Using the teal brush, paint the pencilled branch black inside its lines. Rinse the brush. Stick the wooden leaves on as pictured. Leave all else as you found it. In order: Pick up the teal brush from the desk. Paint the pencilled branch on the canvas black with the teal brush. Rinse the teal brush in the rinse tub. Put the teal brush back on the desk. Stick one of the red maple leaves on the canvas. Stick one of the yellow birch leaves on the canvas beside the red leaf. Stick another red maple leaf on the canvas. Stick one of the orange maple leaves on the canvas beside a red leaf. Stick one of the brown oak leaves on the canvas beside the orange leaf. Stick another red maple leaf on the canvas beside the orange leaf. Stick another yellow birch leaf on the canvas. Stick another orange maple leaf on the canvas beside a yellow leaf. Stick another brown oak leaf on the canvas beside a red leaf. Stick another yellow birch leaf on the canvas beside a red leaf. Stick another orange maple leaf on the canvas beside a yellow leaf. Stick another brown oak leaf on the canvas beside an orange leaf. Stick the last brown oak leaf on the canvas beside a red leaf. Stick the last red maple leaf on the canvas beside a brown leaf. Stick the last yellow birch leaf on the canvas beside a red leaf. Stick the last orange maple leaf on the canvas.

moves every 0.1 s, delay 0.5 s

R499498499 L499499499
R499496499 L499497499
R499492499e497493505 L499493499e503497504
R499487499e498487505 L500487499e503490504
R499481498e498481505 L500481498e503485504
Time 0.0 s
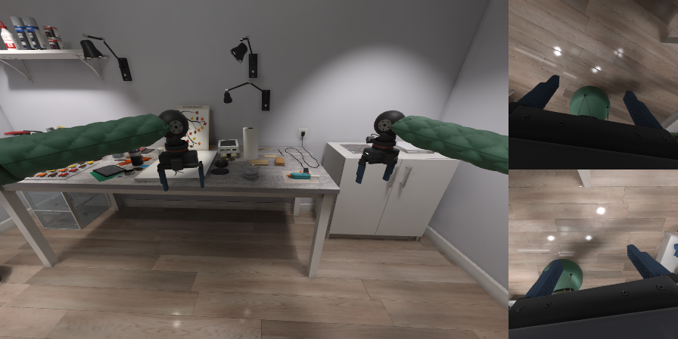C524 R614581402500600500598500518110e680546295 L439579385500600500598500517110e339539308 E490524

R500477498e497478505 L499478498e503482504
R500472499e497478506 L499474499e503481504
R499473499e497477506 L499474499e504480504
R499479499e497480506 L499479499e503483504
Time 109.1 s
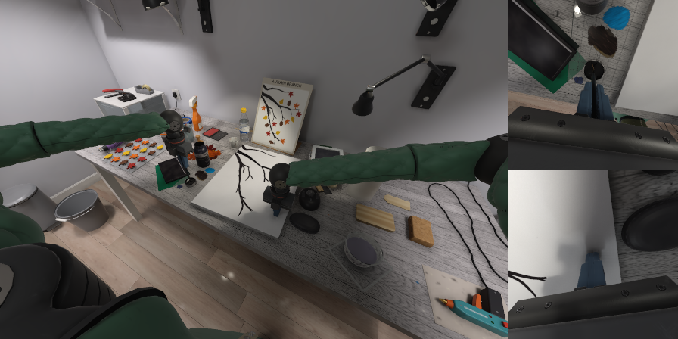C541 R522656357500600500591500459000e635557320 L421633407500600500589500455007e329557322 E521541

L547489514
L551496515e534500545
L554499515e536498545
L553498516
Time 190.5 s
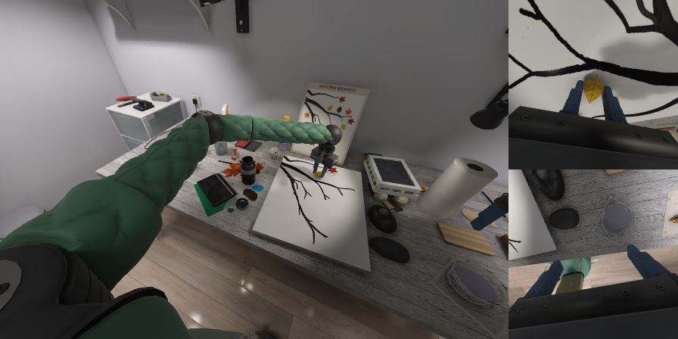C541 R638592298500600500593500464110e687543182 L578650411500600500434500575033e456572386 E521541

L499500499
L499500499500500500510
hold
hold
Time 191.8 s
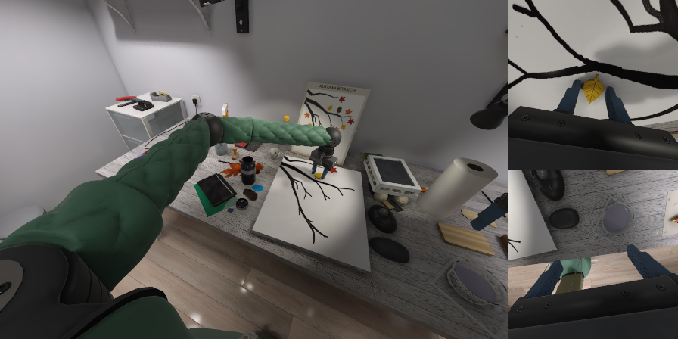C541 R638592298500600500593500464110e687543182 L578653411500600500434500575043e456573386 E521541

L451472500500498500500
L452472500500498500500
L450474500499498501500e461488496
L448477500499498501500e458489493
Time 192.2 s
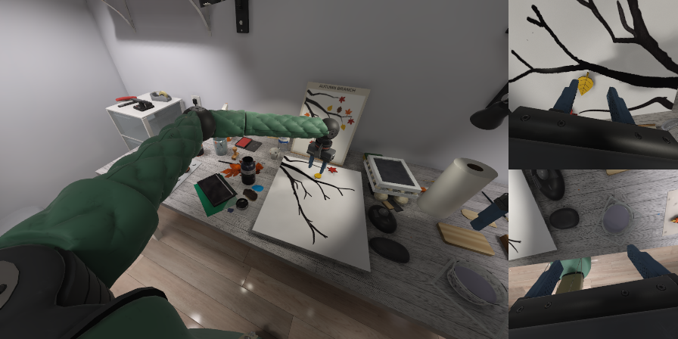C541 R638592298500600500593500464110e687543182 L571641411500600500429500570050e447568387 E521541

Re501496506 L447481501500497500500e457493492
L446484501500497500500e456495489
Re501498504 L445488500499497500500e457498487
L446488501499497500500e459496486
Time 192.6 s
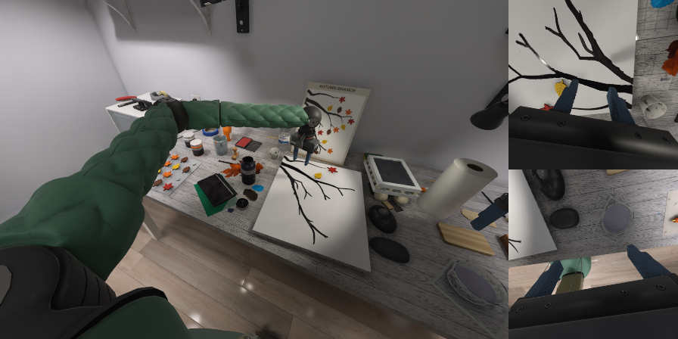C541 R638592298500600500593500464110e688543182 L551629412501600501427500568050e426561387 E521541

L444492500500497501500e456499483
L444493500500497500500e457499481
L443495501500496500500e457498479
L444497501499496500500
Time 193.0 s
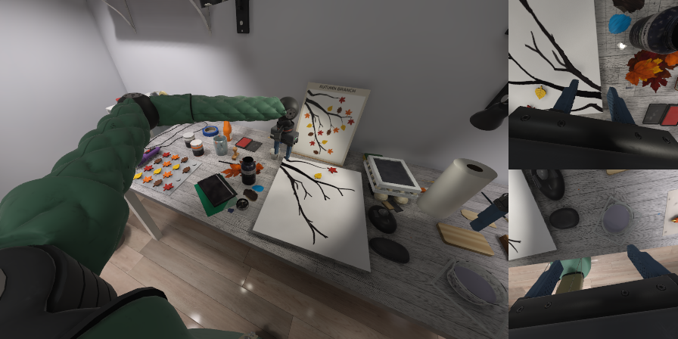C541 R638592298500600500593500464110e688543182 L528621412500600501424500565050e404557383 E521541

L446499500499497500500
L445500500500497501500
L444499501500497501500
L443500501500496500500e465498473
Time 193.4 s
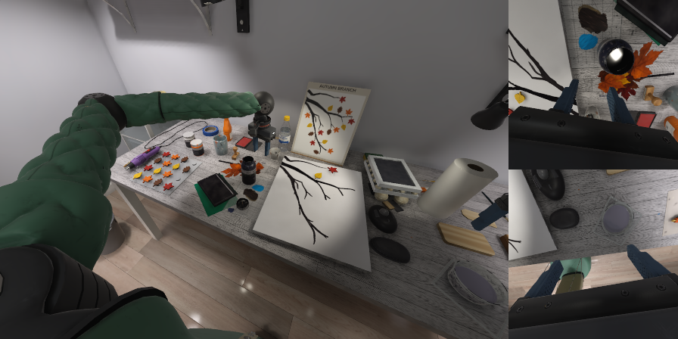C541 R639592298500600500593500464110e688543182 L504617413500600501421500561050e383554374 E521541

L445501500500496500500
L444503500500497500500
L445506500500497500500
L446509501500496500500
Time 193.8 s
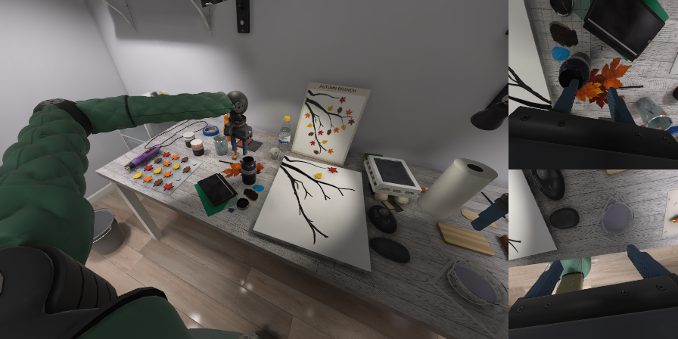C541 R639592298500600500593500464110e689543182 L480617414500600500418500557050e364555363 E521541

L447510501500496500500
L447513500500496501500
L448515500500497501500
L449517500500497500500
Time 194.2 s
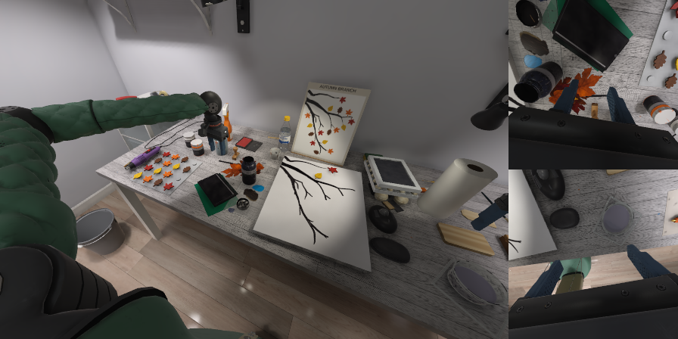C541 R639592299500600500593500464110e689543182 L456617414500600500415500553050e347555349 E521541

L450519500500496500500
L451521500500496500500
L451523500500497500500
L451525500500496501500
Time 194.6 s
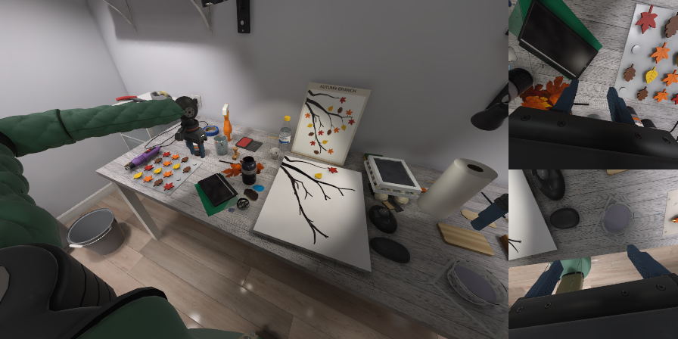C541 R639591299500600500593500464110e689543183 L432623415500600500412500547050e335556334 E521541

L455524500501496501500
L465519500501498500500
L475512499500499500500
L487506499500499500500
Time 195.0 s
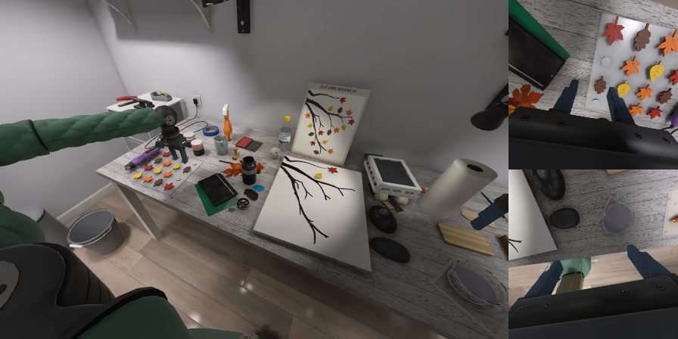C541 R639591299500600500593500464110e689543183 L410632416500600500410500543050e327557322 E521541

L497500499
hold
hold
hold
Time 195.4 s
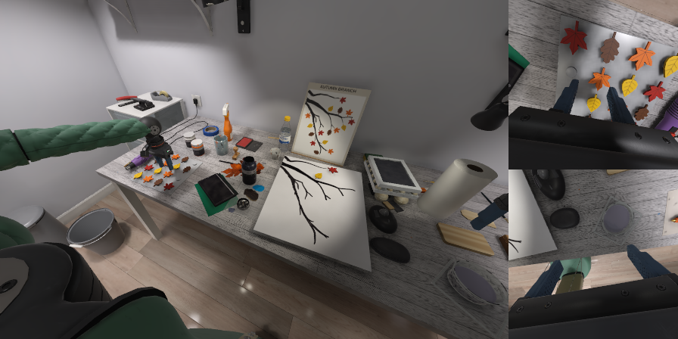C541 R639591299500600500593500464110e689543183 L391642416500600500408500538050e323557314 E521541

hold
L501498499
L502497499
hold
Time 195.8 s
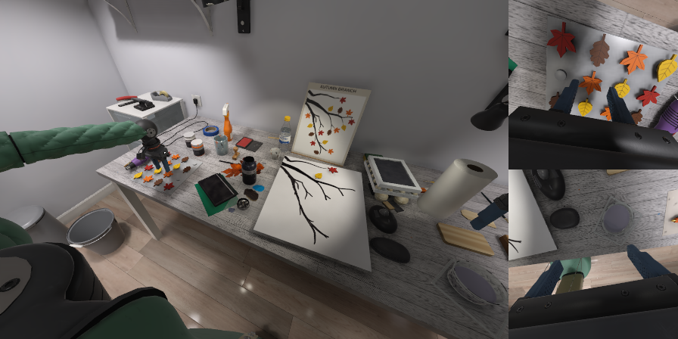C541 R639591299500600500593500464110e689543183 L387644416500600500407500538050e322557313 E521541

L501498499
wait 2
L500505499
L500513499500501500500
L500516498
L501515498500501500500
L501512499
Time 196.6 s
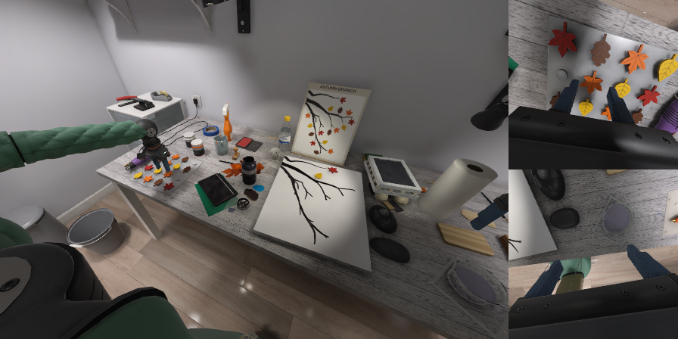C541 R639591299500600500593500464110e689543183 L388644416500600500407500538050e322557313 E521541

L500509499
L500505498
hold
hold
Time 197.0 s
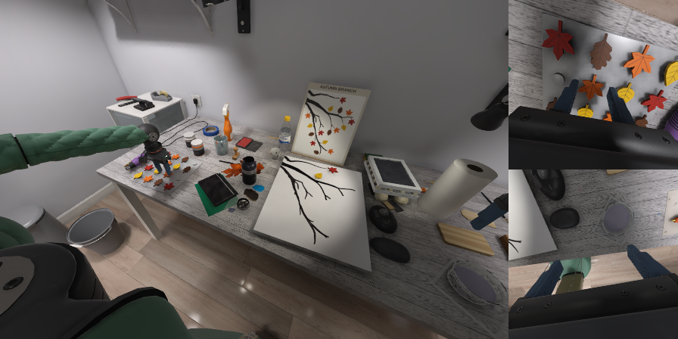C541 R639591299500600500593500464110e689543183 L387650416500600500408500539050e323558314 E521541

L500497499501500500460
L500498499500500501460
L501499499500500501460
L501499500500500500490
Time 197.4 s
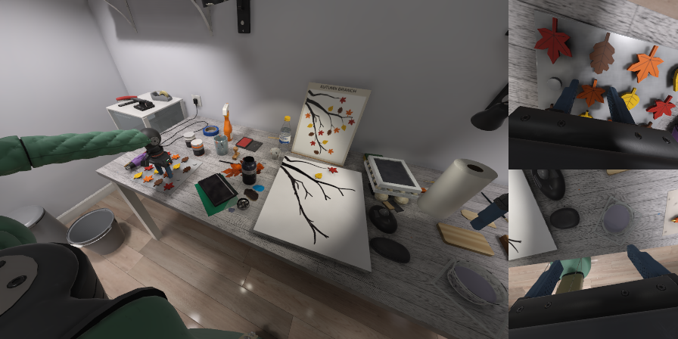C541 R639591299500600500593500464110e689543183 L388654416500600500408500539050e323559315 E521541

L500499499500500500490
L500499499500500500490
hold
hold
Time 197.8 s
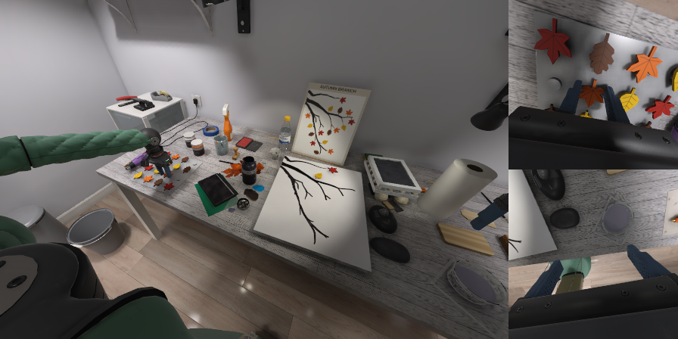C541 R639591299500600500593500464110e689543183 L387654416500600500408500539039e323559315 E521541

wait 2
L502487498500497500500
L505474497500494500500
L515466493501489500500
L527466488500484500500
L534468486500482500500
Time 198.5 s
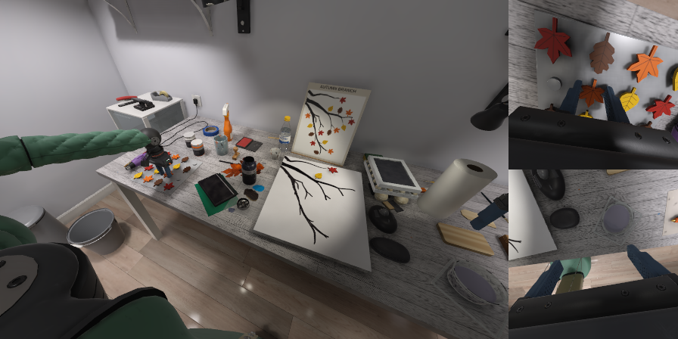C541 R639591299500600500593500464110e689543183 L388654416500600500408500539039e323559315 E521541

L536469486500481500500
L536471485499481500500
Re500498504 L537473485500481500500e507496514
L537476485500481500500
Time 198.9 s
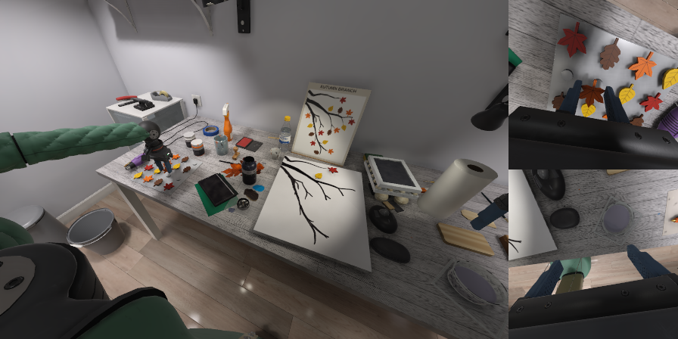C541 R639591299500600500593500464110e689543183 L392644414500600500404500527039e322557313 E521541

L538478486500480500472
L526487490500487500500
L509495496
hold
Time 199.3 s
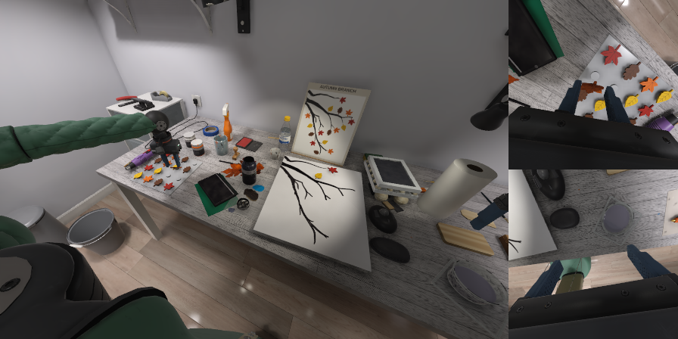C541 R639592299500600500593500464110e689543183 L406632409500600500400500501040e323557315 E521541

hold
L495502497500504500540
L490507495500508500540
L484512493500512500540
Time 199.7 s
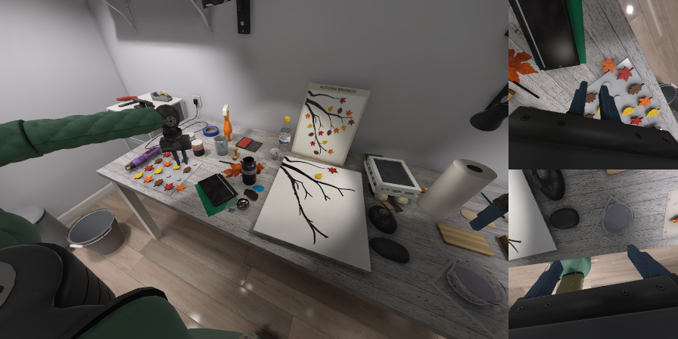C541 R639592299500600500593500464110e689543183 L420625404499600500403499476021e326556320 E521541

L480515492500515500540
L478517491500517500524
L477517490500517500500
L478517491500517499500
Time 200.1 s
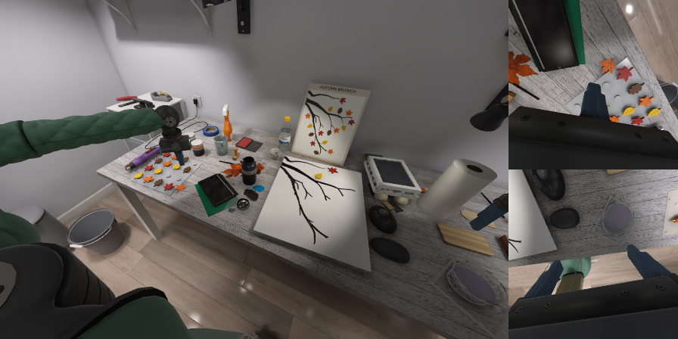C541 R639592299500600500593500464110e689543183 L419626403499600500402499480000e326556320 E521541

L477517491500517499500
L479516491500516500500
L479515492500516500500
L483513493500513500500
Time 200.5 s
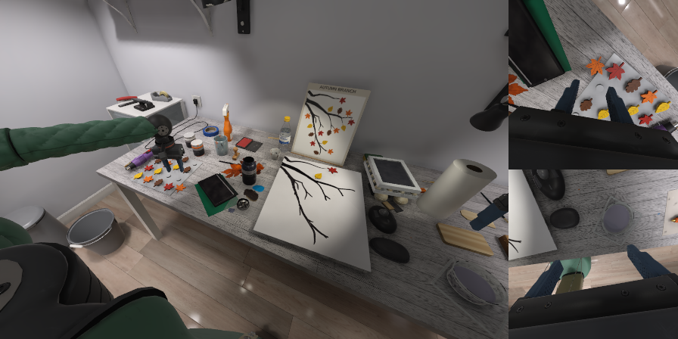C541 R639592299500600500593500464110e689543183 L410633400499600500400499503047e322556313 E521541

L489508495500509500500
L494503497
hold
hold
